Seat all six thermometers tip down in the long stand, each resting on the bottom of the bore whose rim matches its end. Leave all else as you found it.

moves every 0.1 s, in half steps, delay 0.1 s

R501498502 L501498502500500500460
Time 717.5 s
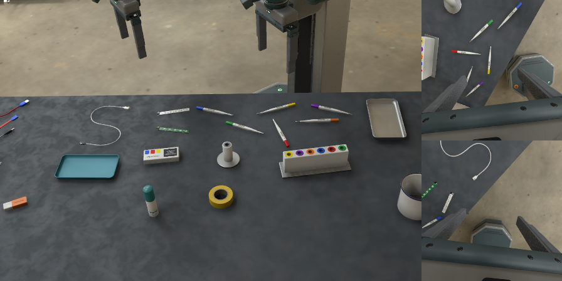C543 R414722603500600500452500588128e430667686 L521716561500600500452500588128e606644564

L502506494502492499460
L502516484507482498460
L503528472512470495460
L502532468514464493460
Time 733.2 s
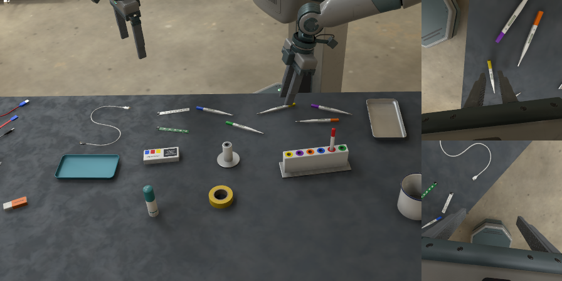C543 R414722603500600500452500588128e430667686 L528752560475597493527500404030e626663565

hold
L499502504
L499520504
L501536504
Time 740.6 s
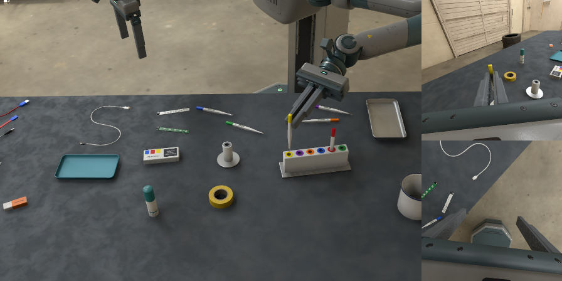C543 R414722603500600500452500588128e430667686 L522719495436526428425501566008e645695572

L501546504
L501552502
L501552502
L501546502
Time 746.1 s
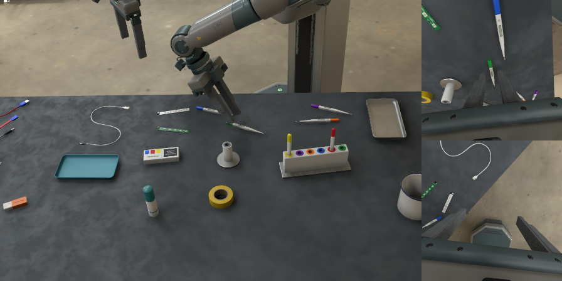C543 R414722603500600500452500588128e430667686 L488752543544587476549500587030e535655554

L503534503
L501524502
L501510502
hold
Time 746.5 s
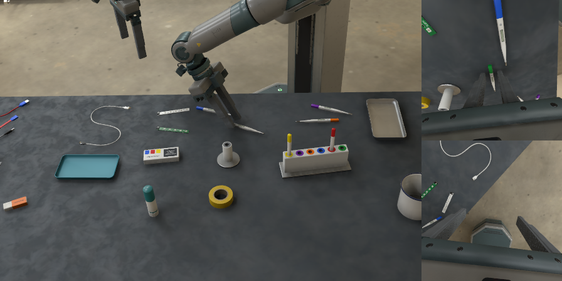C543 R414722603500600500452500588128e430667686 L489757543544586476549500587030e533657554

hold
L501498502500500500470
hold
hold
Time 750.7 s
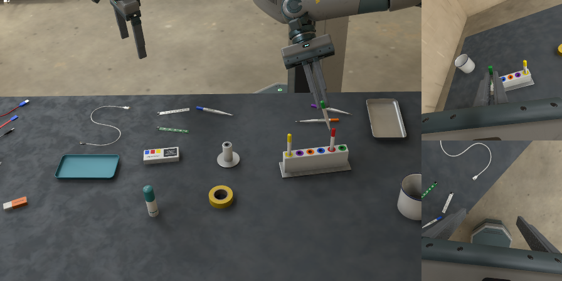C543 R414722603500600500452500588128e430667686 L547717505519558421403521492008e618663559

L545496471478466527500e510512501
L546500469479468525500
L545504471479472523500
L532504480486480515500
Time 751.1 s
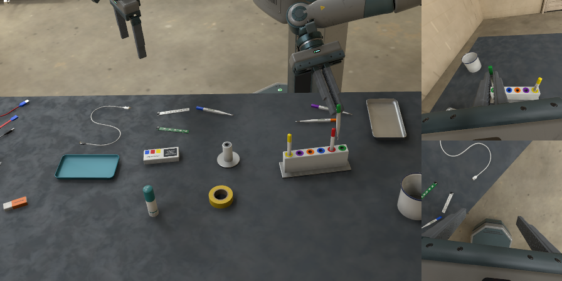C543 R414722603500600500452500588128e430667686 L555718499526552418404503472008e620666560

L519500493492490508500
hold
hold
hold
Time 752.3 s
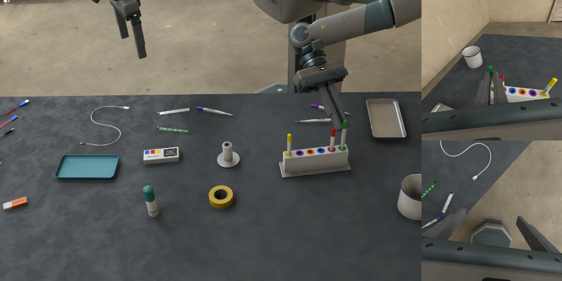C543 R414722603500600500452500588128e430667686 L557729498528550418405499468008e620671557

L501526502
L501516502
hold
L501504502500500500510
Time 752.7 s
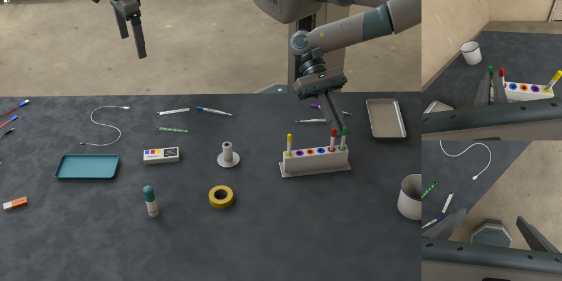C543 R414722603500600500452500588128e430667686 L557735497527550418405499468008e619674556

L501500502500500500508
hold
hold
hold
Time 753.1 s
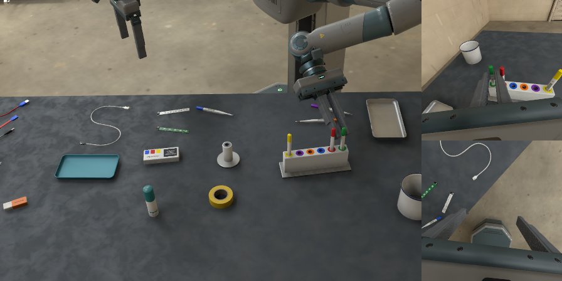C543 R414722603500600500452500588128e430667686 L557735497528550418405499468016e619674555

hold
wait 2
L495488519503502497500
L491480533506506493500
L491478541512514487500e498476508
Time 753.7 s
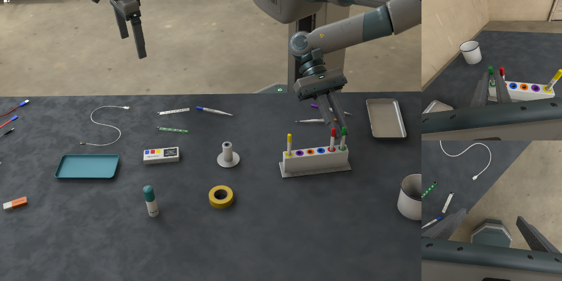C543 R414722603500600500452500588128e430667686 L556734499527551418405500468016e619674555

L495484536518520478500
L498490532524526473500
L499494529524528471514
L500496529526528472500
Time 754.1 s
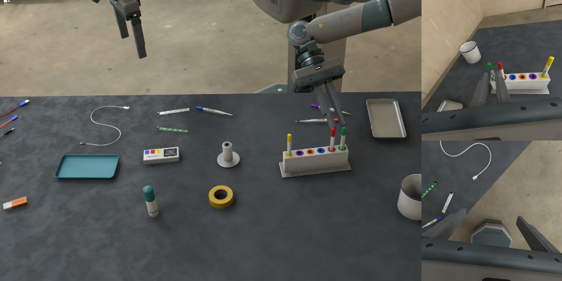C543 R414722603500600500452500588128e430667686 L555732504525555420403513478016e619669558

L500498531527528470500
L499498533527528470500
L501500535527528470500
L501502535526528472500
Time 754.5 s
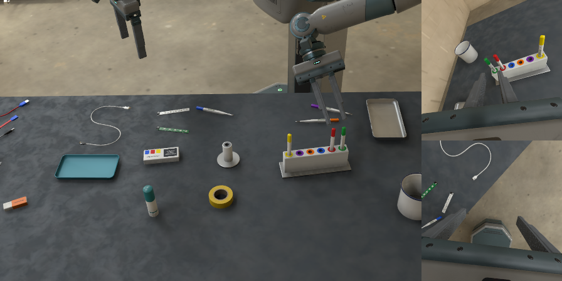C543 R414722603500600500452500588128e430667686 L555732510522564426406534501030e620660562

L500504537526528472500
L500504537525528469500
L502504540525528469500
L502506540527528470500
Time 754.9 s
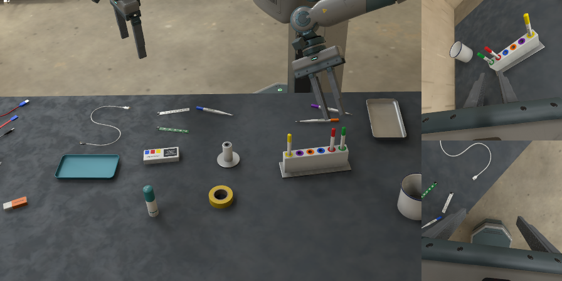C543 R414722603500600500452500588128e430667686 L555733516522571433416548523030e619655564

L501506542527528470500
L501508542527528470500
L501510542527528470500
L501510542527528470500
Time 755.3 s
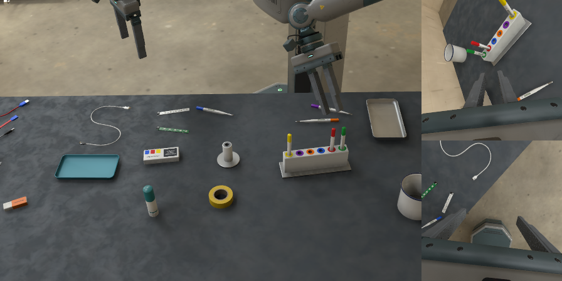C543 R414722603500600500452500588128e430667686 L555734522525576440429557542030e618652565

L501512544526528472500
L501512544526528472500
L501512544527528470500
L501512542527528470500
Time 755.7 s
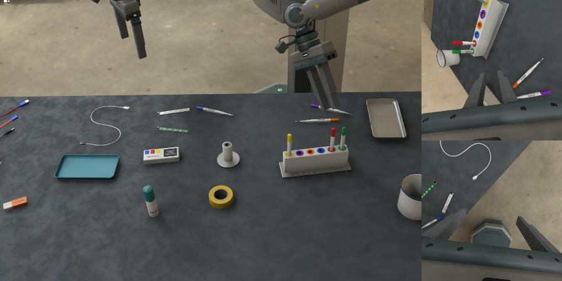C543 R414722603500600500452500588128e430667686 L555737529529580447448559562030e614650565

L501514542527528470500
L501514542527528470500
L501514542527528470500
L499514541527528470500
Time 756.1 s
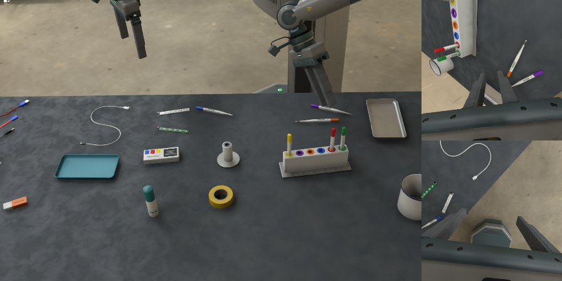C543 R414722603500600500452500588128e430667686 L555739535535582455471556578030e608648563

L499516541526528472500
L500516539526528472500
L500516539525528469500
L498516537525528469500
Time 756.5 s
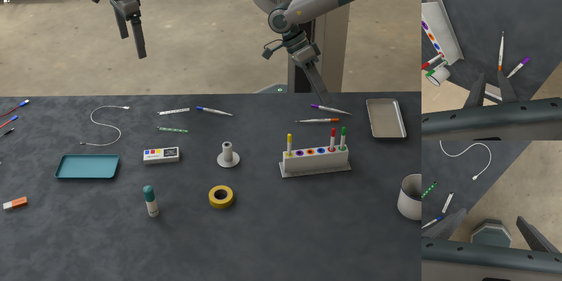C543 R414722603500600500452500588128e430667686 L555742542543581461495545589030e600646560

L498516537527528470500
L499516535526528472500
L499516533527528470500
L498516532527528470500
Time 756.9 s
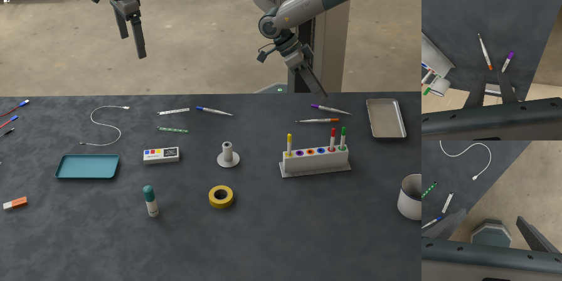C543 R414722603500600500452500588128e430667686 L554746549553578465520528594030e586645557

L498518532527528470500
L498520532526526472500
L499522535524524473500
L498516524517518482500
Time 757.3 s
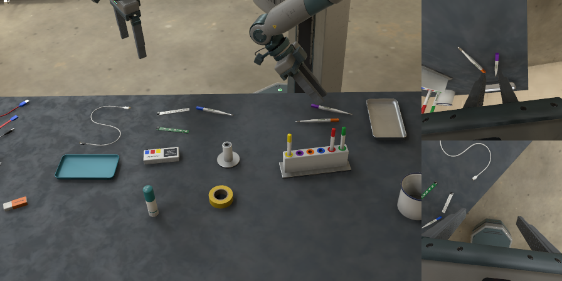C543 R414722603500600500452500588128e430667686 L554749554561572468539507592030e572645554

hold
L500500506
hold
hold
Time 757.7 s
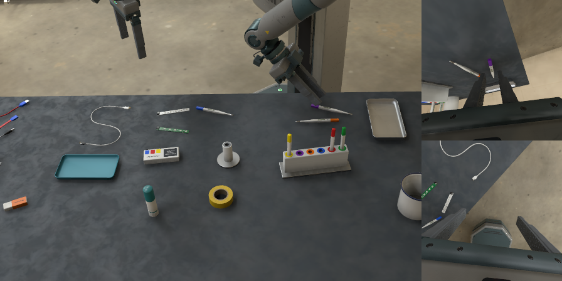C543 R414722603500600500452500588128e430666686 L554751556563571468545500589030e569646554

L501518502
L501534502
L503538503
L501524502
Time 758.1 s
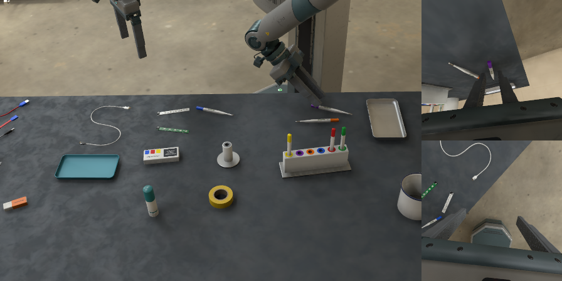C543 R414722603500600500452500588128e430667686 L554755556563571468545500589030e566648552

L501510502
hold
hold
L499498502500500500470
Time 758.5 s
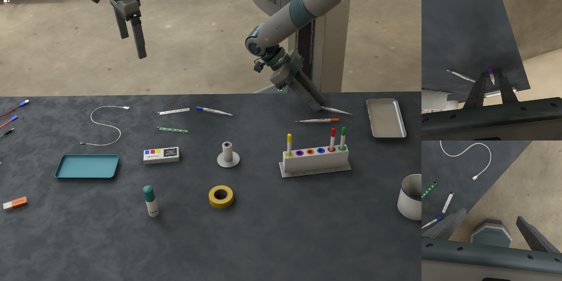C543 R414722603500600500452500588128e430666686 L554757556563571468545500589030e565649552

hold
hold
L501498502
hold
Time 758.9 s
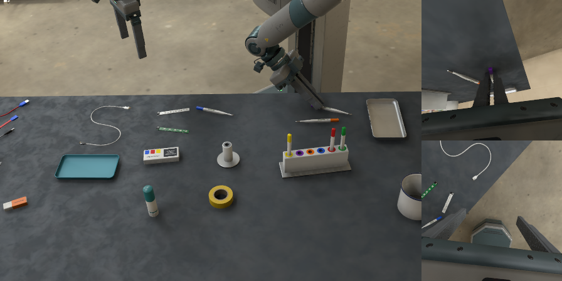C543 R414722603500600500452500588128e430667686 L554757556563571468545500589008e565649552

hold
L501476502501500502500
L500454500502500507500e553482512
L499436496508502515500e611494511
L499432489515502523500
L497436481521504530500
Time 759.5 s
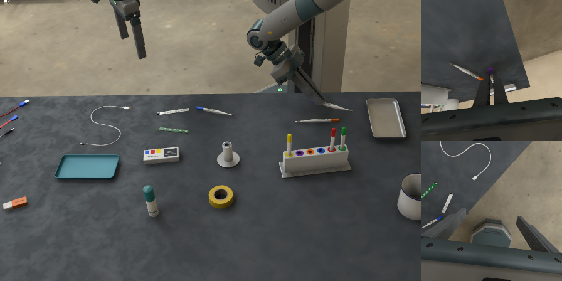C543 R414722603500600500452500588128e430667686 L553750556559575471545499589008e582648554

L493440473522504533500
L488442466524506535500e628520534
L485440457524506535500e603502542
L481438447523506537500e589510538
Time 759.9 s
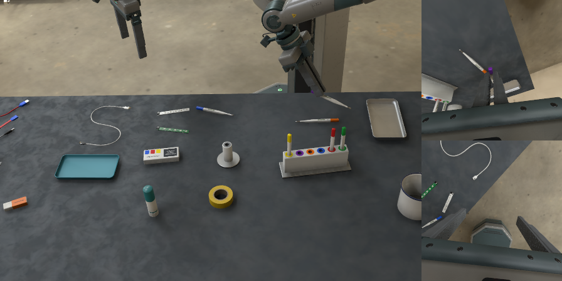C543 R414722603500600500452500588128e430667686 L552740550541589481548496588008e607652559

L479440440525506540500e579536521
L476444434525506540500
L475448429525506540500
L474450427525506538500
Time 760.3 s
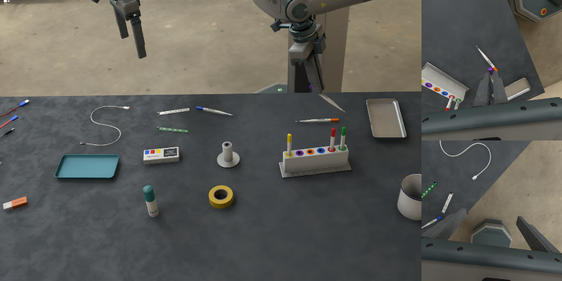C543 R414722603500600500452500588128e430667686 L548730540518598495552494585008e619659562

L471452424525506538500
L469456421525506540500
L470460419525506540500
L470466419525506540500
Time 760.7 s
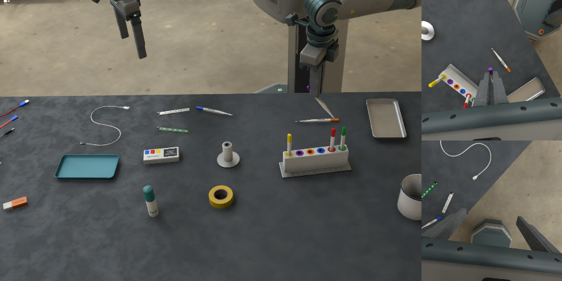C543 R414722603500600500452500588128e430667686 L543722526495599511557494582008e620670558

L470470419525506540500
L470476426523504539500
L473482433522504535500
L476486442520504532500
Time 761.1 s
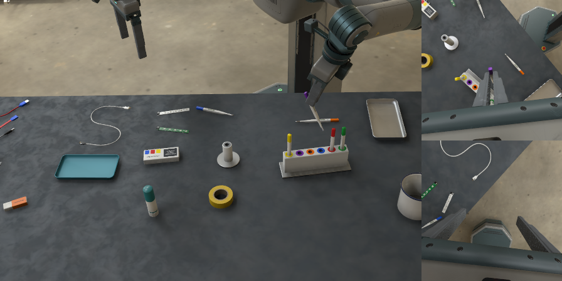C543 R414722603500600500452500588128e430667686 L537717512473592527561495579008e613677551

L477490446519504530500
L479494453519502530500
L479496455517502529500
L482500458516502527500
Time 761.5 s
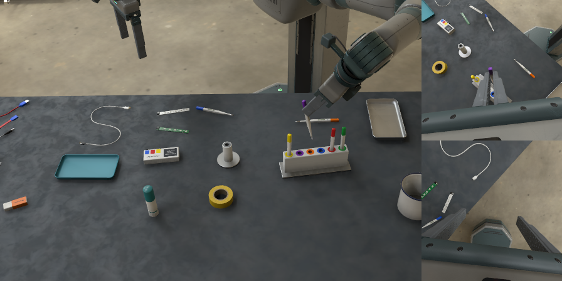C543 R414722603500600500452500588128e430666686 L534716502458582539564496577008e604676548

L484504460514502524500
L484504467511502520500
L489504480
hold
